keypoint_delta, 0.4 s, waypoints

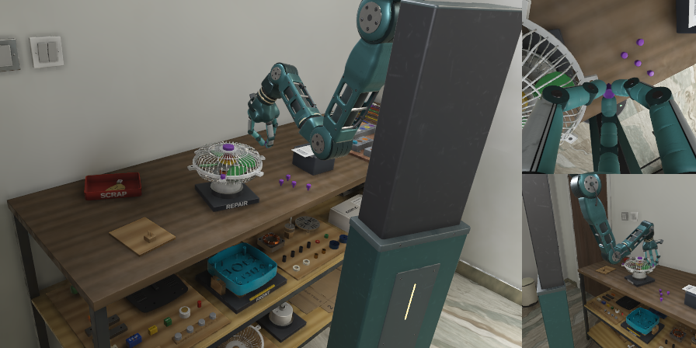R 57 533 1333, 16 97 19, 98 -13 -17, 8, tips 0 -13 152, 11 6 152, -11 6 152. Base. Camera 1530, 3 44 90, 100 -7 0

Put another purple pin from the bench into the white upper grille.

R510500513471503461451511453t500511495i485492491m514491491 B500500500
